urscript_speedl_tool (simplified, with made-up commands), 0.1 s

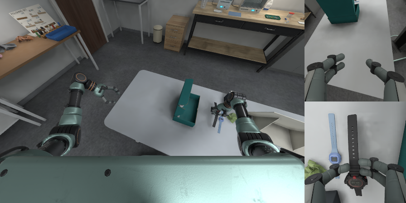R 524 756 358, 1 100 0, -92 0 39, 18, tips 0 -19 130, 12 14 131, -12 16 131. L -260 597 415, 69 73 -1, -26 23 -94, 49, tips 0 34 146, 12 -33 147, -12 -32 147. Base. Head 0 57. Camera 820, 0 84 54, 100 0 0

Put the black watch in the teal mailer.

right: speedl(in_tool([0.012, 0.004, -0.171, 0.00, 0.00, 0.00]), a=5)
right: rq_move(249)
right: set_thumb([0.000, 0.000, 0.000])
right: set_index([0.000, 0.000, 0.000])
right: set_middle([0.000, 0.000, 0.000])
left: speedl(in_tool([0.000, 0.000, 0.000, 0.00, 0.00, 0.00]), a=5)
left: rq_move(154)
left: set_thumb([0.000, 0.000, 0.000])
left: set_index([0.000, 0.000, 0.000])
left: set_middle([0.000, 0.000, 0.000])
set_base([0.000, 0.000, 0.00])
set_head([0.00, 0.00])
